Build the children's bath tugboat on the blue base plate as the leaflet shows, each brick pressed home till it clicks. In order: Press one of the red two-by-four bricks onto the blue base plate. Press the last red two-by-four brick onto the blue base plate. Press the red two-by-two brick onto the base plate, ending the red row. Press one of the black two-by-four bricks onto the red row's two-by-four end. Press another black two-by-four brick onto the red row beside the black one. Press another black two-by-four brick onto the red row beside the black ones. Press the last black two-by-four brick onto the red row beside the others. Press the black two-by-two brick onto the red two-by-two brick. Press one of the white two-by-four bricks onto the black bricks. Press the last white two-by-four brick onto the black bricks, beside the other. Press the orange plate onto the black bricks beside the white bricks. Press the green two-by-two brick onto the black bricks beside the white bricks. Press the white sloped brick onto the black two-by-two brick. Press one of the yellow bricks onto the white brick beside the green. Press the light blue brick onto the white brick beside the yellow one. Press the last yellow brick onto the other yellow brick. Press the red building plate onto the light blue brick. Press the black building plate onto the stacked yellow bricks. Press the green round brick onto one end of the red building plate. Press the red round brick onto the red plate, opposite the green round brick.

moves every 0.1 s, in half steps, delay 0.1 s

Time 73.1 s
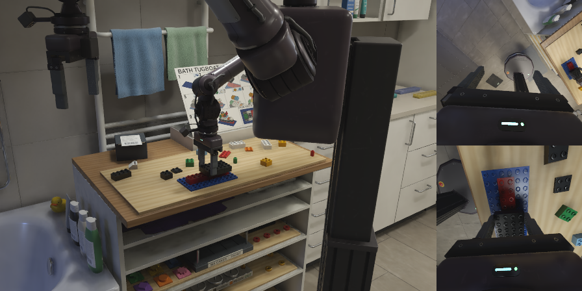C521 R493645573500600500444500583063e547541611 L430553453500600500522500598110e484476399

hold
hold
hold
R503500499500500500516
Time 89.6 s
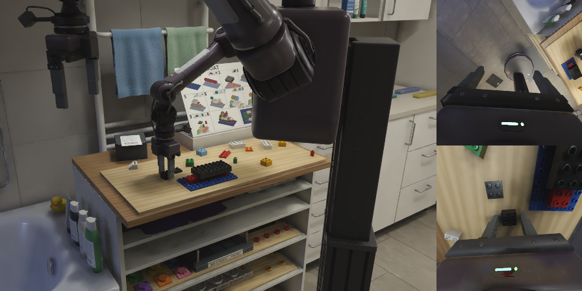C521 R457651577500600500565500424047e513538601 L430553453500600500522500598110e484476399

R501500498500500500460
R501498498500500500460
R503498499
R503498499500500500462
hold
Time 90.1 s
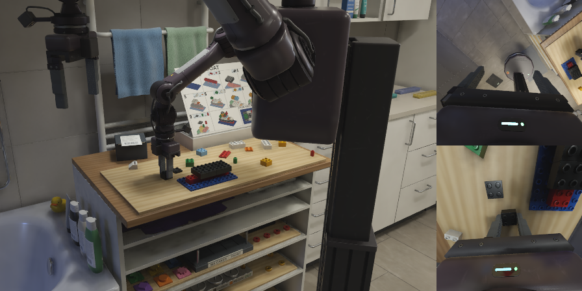C521 R457651577500600500565500424031e513538601 L430553453500600500522500598110e484476399

R503496499
R503484499
R503468497
R518450488500502500500
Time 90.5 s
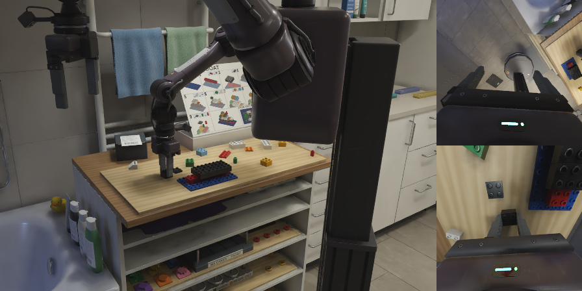C521 R457650577500600500565500424031e513537601 L430553453500600500522500598110e484476399

R538440477500506500500e524472515
R559444469500510500500
R571452461500512500500
R575470456500510500500
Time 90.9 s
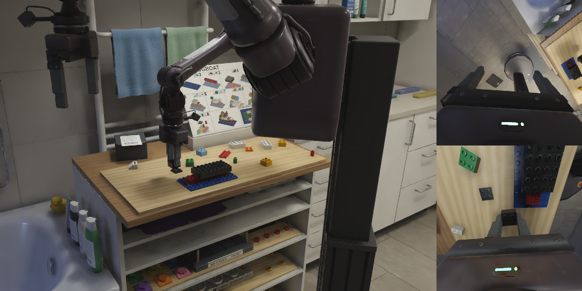C521 R467637571500600500561500421031e520532605 L430553453500600500522500598110e484475398

R568486459501508498500
R549508473501506498500
R525520487
R509516495
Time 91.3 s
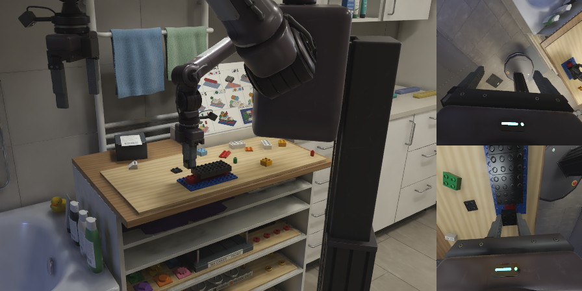C521 R479636564500600500556500417031e527532608 L430553453500600500522500598110e483475399

hold
hold
hold
R503512499
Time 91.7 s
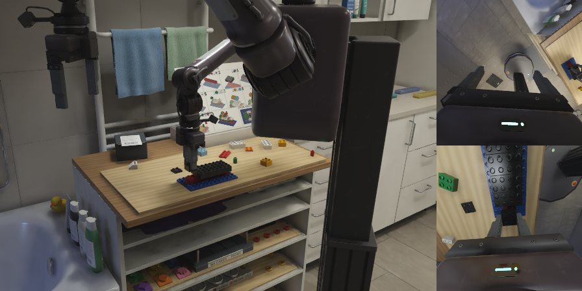C521 R479638564500600500556500417031e527533608 L430553453500600500522500598110e483475399

R503524499500502500500
R504524500
R504518502
R506512502
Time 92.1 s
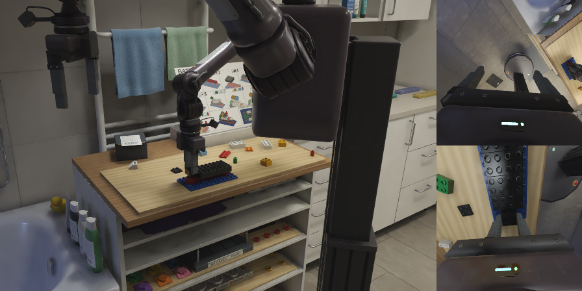C521 R480642564500600500556500417031e526535608 L430553453500600500522500598110e483475399

R506508501
R505504498
R504502495
R501502498
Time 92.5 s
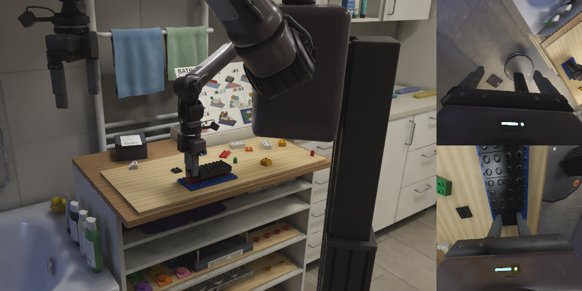C521 R480644565500600500555500417031e526535608 L430553453500600500522500598110e484475398

R497500501
R498500499
R500500496
R500500496
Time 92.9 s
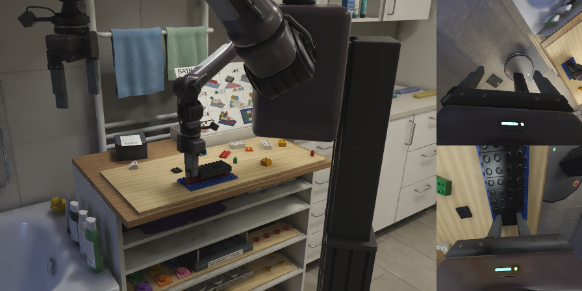C521 R480644565500600500555500417031e526535607 L430553453500600500522500598110e483475399

R496500498
R498506499
R501512498
R503516499
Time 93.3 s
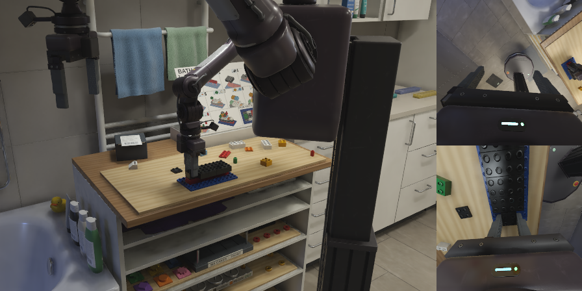C521 R480644565501600500556500417031e526536607 L430553453500600500522500598110e483475399

R503518499
R503510499
R503502499
R503500499
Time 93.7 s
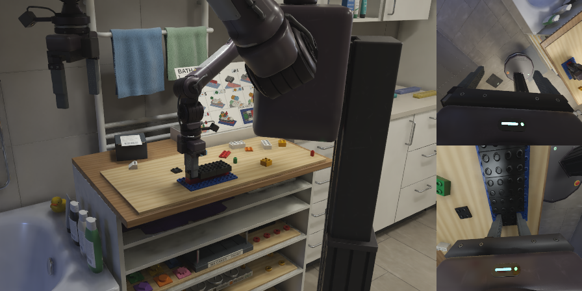C521 R480645565500600500556500417031e526536607 L430553453500600500522500598110e483475399

hold
hold
R503500499500500500540
R503500499500500500540
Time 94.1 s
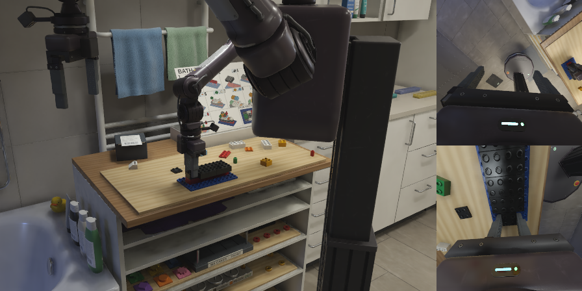C521 R480645565500600500556500417031e526536607 L430553453500600500522500598110e483475399

R503500499500500500540
R503500499500500500540
R503498499500500500534
R503498499
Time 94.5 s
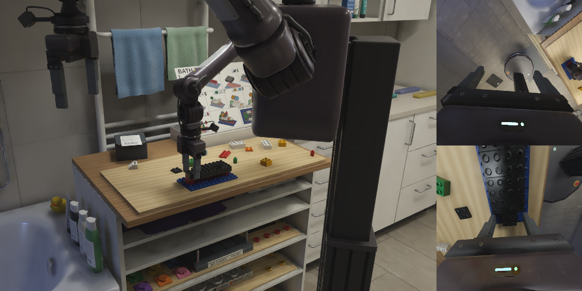C521 R480645565500600500556500417066e526536607 L430553453500600500522500598110e483475399

hold
hold
R501496498
R501482498
R506464502
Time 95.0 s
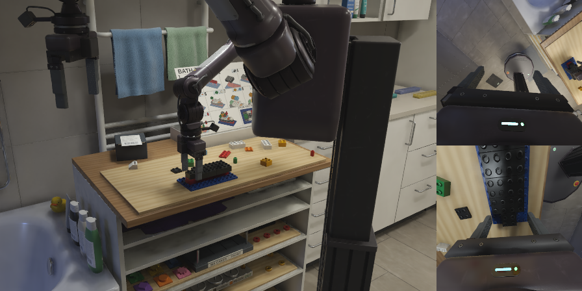C521 R480645565500600500556500417079e526536607 L430553453500600500522500598110e484475399

R522454525499502502500
R544454549500506500500
R560466569500510500500
R566480579500510500500
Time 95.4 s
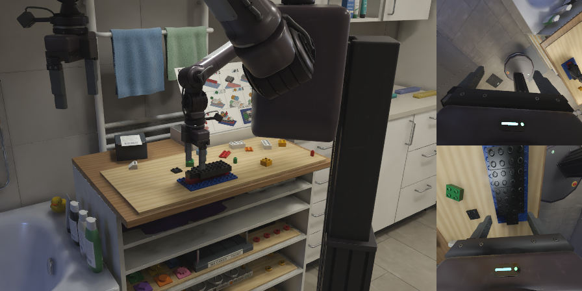C521 R484636570500600500554500416079e537532611 L430553453500600500522500598110e484475398

R568490584500510500500
R568492584500512500500
R569494582501514498500
R569496582501514498500
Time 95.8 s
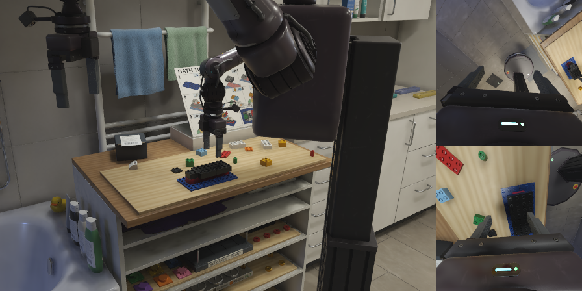C521 R497633586499600500548500412079e562531611 L430553453500600500522500598110e483475399

R569500582502512501500e583502475
R569500582502512501500e570504474
R567502581500512500500e559504475
R568504584500514500500e547504477
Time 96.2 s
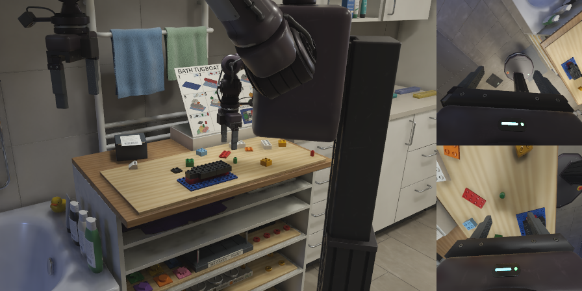C521 R514633607499600500538500407079e581532606 L430553453500600500522500598110e483475399

R568504584501514498500
R569504582501512498500
R568508579502512501500
R567508581502512501500e512502492
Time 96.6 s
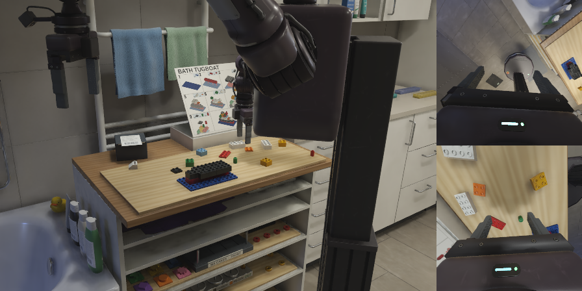C521 R529634626500600499528499404079e590531601 L430553453500600500522500598110e483475399

R569510582500512500500e503504497
R567514581500512500500e491502505
R565518578503512499500e483498510
R557520570503510499500e476504516
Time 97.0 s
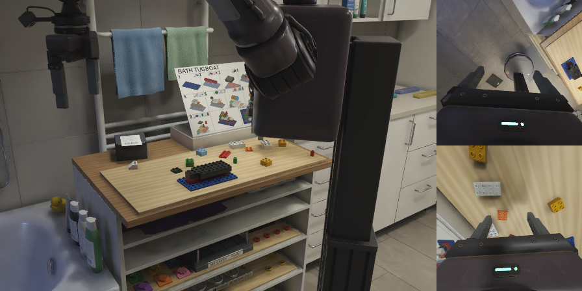C521 R544637644500600499519499402079e591531600 L430553453500600500522500598110e483475399

R543520551
R527518529502504501500
R513510510
R504502500
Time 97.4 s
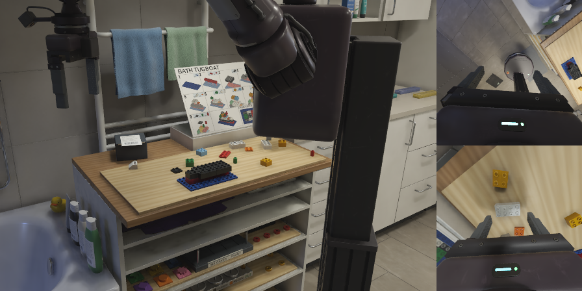C521 R553642656500600500515500401079e587532603 L430553453500600500522500598110e483475399

hold
hold
hold
hold
R501514498
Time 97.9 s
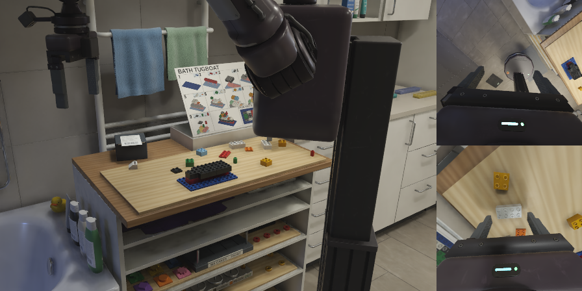C521 R554643656500600500514500401079e587532603 L430553453500600500522500598110e483475399

R501532498e469492517
R503538499e462492523
R503534499e465496515
R501518498
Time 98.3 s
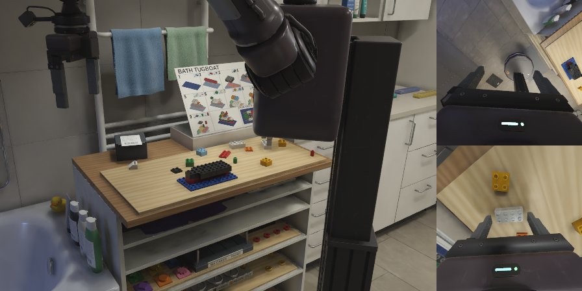C521 R554649657500600500514500401079e582531605 L430553453500600500522500598110e483475399

hold
hold
hold
R501498498
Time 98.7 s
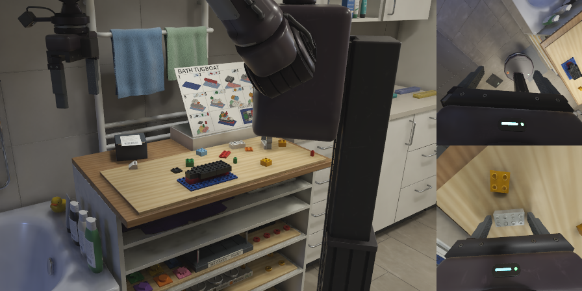C521 R554651657500600500513500401079e580531606 L430553453500600500522500598110e483475399

hold
R501498498500500500460
R501498498500500500460
R502498496500500500460
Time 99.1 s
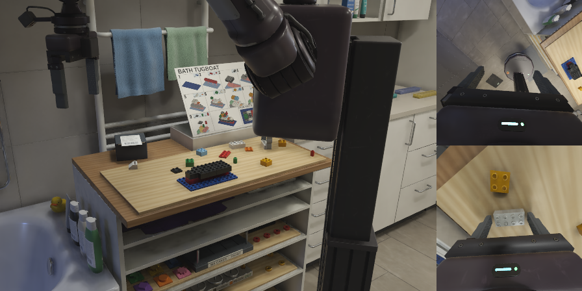C521 R554651657500600500513500401079e580531606 L430553453500600500522500598110e483475399

hold
R503498497500500500460
R503498499500500500490
R501488498500500500490
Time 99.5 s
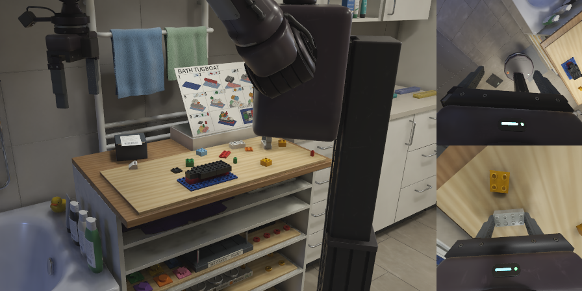C521 R554651657500600500513500401063e580531606 L430553453500600500522500598110e483475399

R499470497500500500490
R491454481500498500500
R474442454500494500500
R458442432500488500500
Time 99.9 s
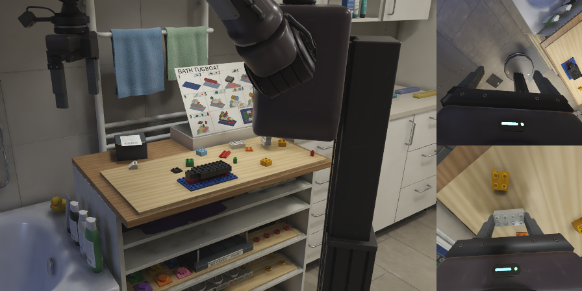C521 R554647656500600500514500401063e584529605 L430553453500600500522500598110e483475399

R448452419500486500500e532494481
R442464412500486500500e519502486
R438472410498486499500e509500495
R439478409497484501500e497500501
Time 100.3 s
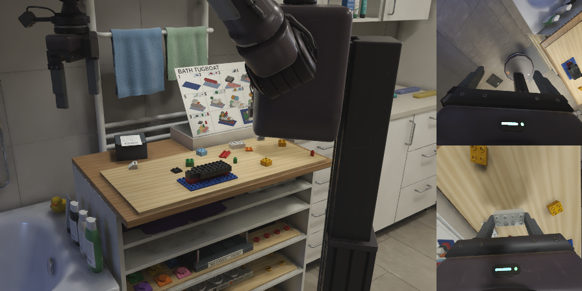C521 R542636639500600501524501403063e592527600 L430553453500600500522500598110e483475399

R441480409499484502500e491502505
R439482409500484500500e480506511
R441486405500484500500
R439488404500484500500
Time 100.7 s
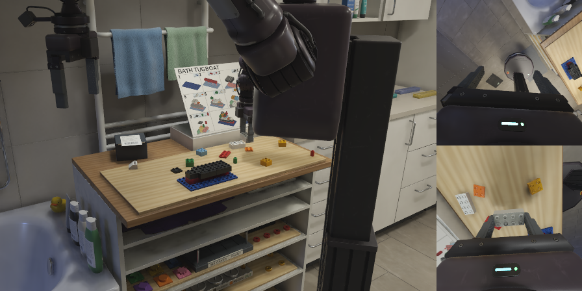C521 R528631619500600500535500406063e591528601 L430553453500600500522500598110e483475399

R438490406498484499500
R438492406498484499500
R440494407500486500500
R441500409499486502500
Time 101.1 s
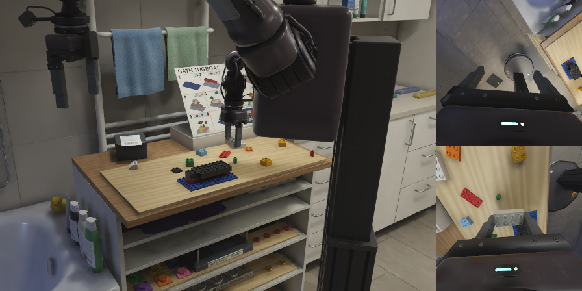C521 R514629599500600500546500411063e580529606 L430553453500600500522500598110e483475399

R444504413499486502500
R455510428500490500500
R470516452500494500500
R485516474
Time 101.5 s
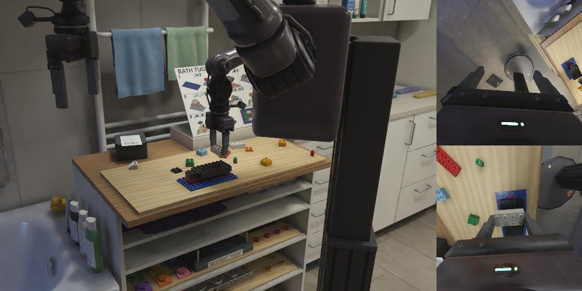C521 R503630583500600500554500416063e562532611 L430553453500600500522500598110e483475399

hold
hold
hold
hold
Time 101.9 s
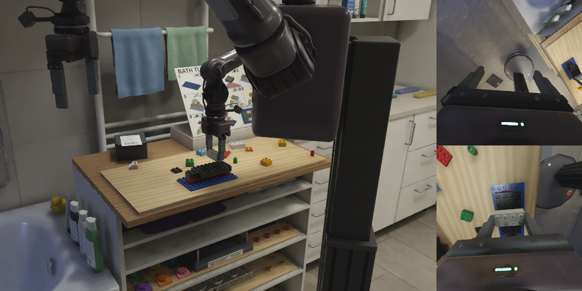C521 R500633578500600500555500417063e558533612 L430553453500600500522500598110e483475399

R503512499
R503524499500498500500
R503526499
R503520499
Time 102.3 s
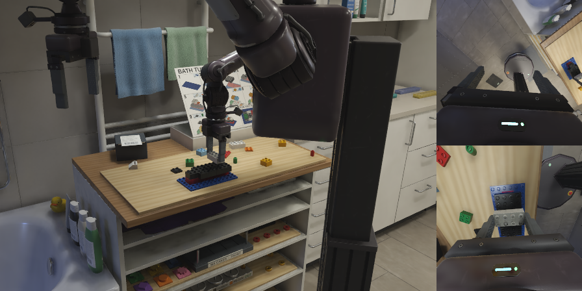C521 R500636578500600500556500417063e557533612 L430553453500600500522500598110e483475399

R503512499
R503506497
R502502494
hold
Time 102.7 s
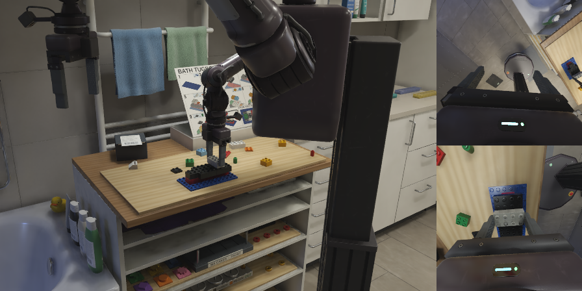C521 R500639578500600500556500417063e556534612 L430553453500600500522500598110e483475399

R499500497
R497500501
R499500497
R501500494
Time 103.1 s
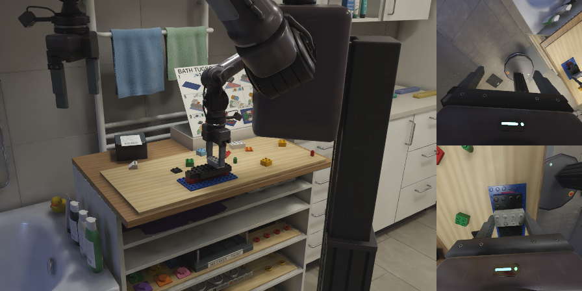C521 R500639578500600500556500417063e556534612 L430553453500600500522500598110e483475399

R500500496
R498500499
R500506500
R503512499
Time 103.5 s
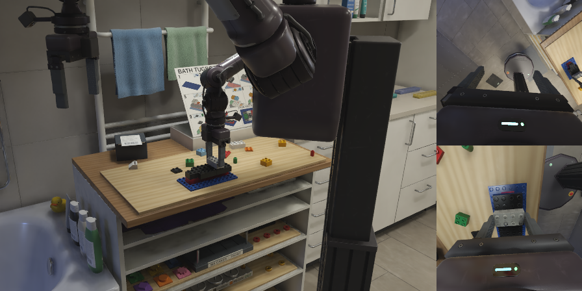C521 R500639578500600500556500417063e555534612 L430553453500600500522500598110e483475399

R504520500
R504524502
R504512502
R504502500
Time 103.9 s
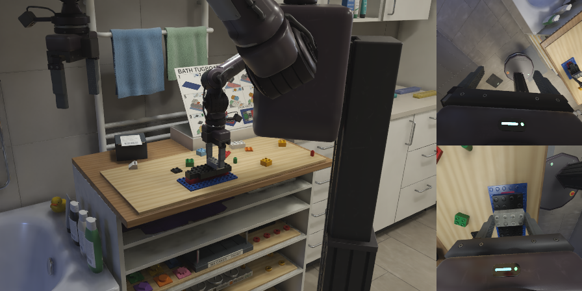C521 R500640578500600500556500417063e555534612 L430553453500600500522500598110e483475399

R504500500
hold
hold
hold
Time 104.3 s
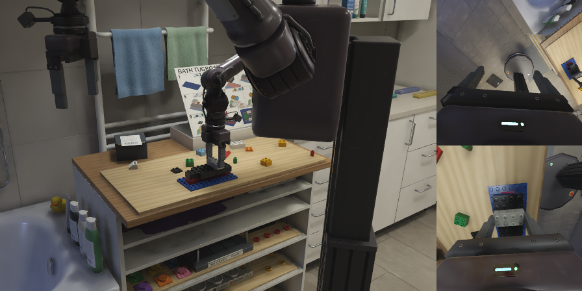C521 R500640578500600500556500417063e555534612 L430553453500600500522500598110e483475399

R504498500500500500516
hold
hold
hold
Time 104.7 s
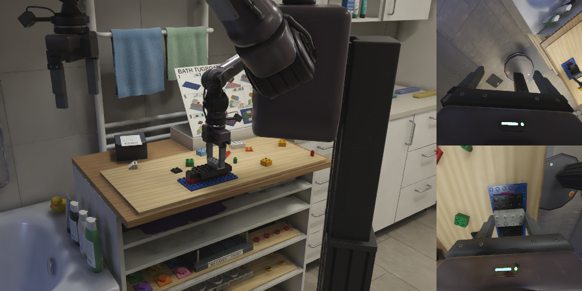C521 R500640578500600500556500417063e556534612 L430553453500600500522500598110e483475399

hold
hold
R501496498
R501480498
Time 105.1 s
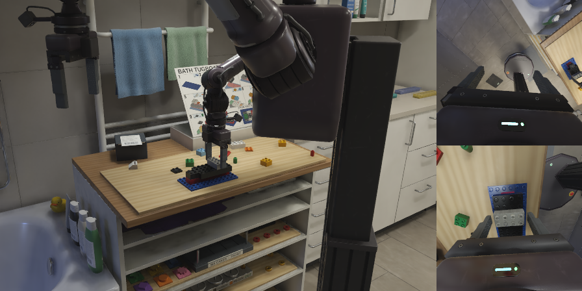C521 R500640578500600500556500417079e556534612 L430553453500600500522500598110e483475399

R501464503500502500500
R508462521500514500500
R515468541500526500500
R519478556500532500500
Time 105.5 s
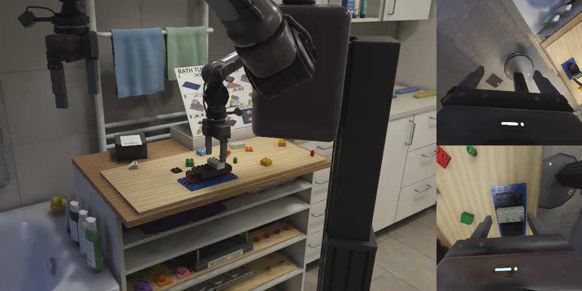C521 R501634580500600500552500415079e560532612 L430553453500600500522500598110e483475399

R520486561500536500500
R520494561500538500500
R519498558500538500500e529500493
R519498556503538499500e525504493 Le499502506
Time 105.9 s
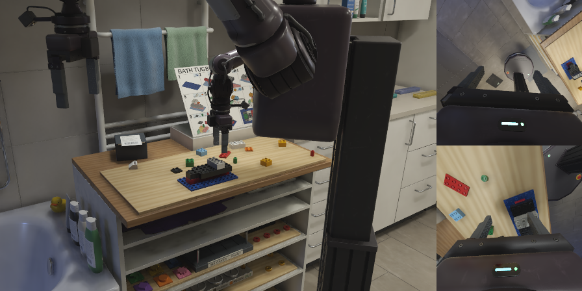C521 R505631593500600499528499404079e569530610 L430553453500600500522500598110e483475399

R518498555503538499500
R516500553500536500500
R519502552500536500500
R519502552502538501500
